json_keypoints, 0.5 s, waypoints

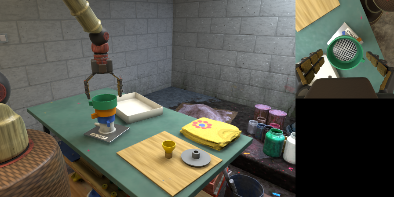R 520 19 191, 0 0 -100, -73 69 -1, 130. Camera -223 -665 539, 81 48 -34, 51 -86 -1
{"arm": {"points": [519.8, 19.1, 310.9, 574.5, -32.8, 191.3, 465.9, 70.2, 190.5]}}

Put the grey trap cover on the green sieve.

{"arm": {"points": [518.1, -48.2, 368.7, 557.8, -86.7, 248.9, 478.8, -10.5, 248.5]}}
